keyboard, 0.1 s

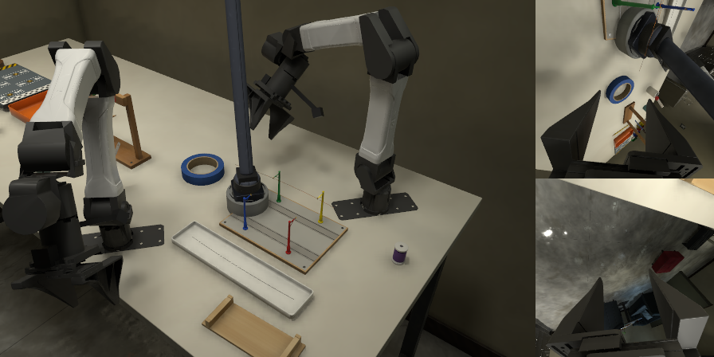R -281 605 489, 16 86 -49, 96 -25 -14, 75. L -9 583 986, -59 74 -31, -56 -66 -50, 75. Camera 1521, 0 60 80, 100 0 0

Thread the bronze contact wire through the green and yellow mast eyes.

esc
